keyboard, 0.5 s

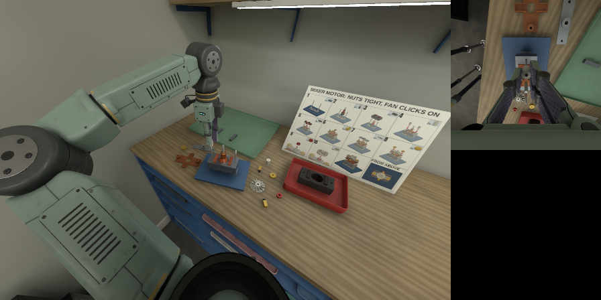R -53 326 422, 0 100 0, 29 0 96, 13. Base. Head 3 42. Camera 1349, 0 67 74, 100 0 0

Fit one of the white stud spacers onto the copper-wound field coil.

> f41 x6
